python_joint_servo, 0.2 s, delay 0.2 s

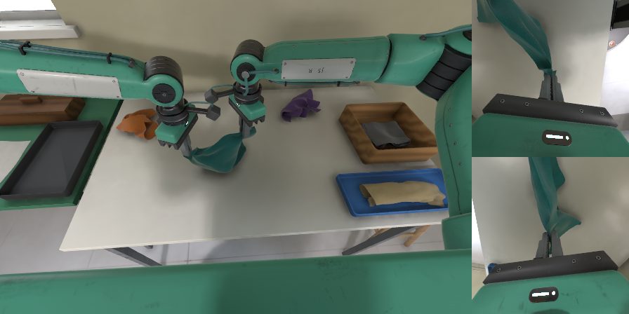R joints 98 26 -99 103 -84 83 -40, 543 -49 148, 0 1 -100, 89 45 0, 6. L joints 107 36 -108 119 99 -76 -30, 476 116 150, -1 -1 -100, -93 36 0, 2. Torso joints 570. Head -3 53. Camera 130 -2 572, 60 -3 -80, -5 -100 0
right.servo_j([1.715, 0.448, -1.724, 1.805, -1.463, 1.445, -0.696])
right.gripper.move(0.006)
left.servo_j([1.872, 0.624, -1.886, 2.083, 1.723, -1.329, -0.532])
left.gripper.move(0.002)
torso.move(0.570)
head.move(-0.049, 0.923)

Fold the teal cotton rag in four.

right.servo_j([1.792, 0.519, -1.713, 1.800, -1.390, 1.497, -0.592])
left.servo_j([1.913, 0.550, -1.830, 1.937, 1.814, -1.391, -0.589])
left.gripper.move(0.003)
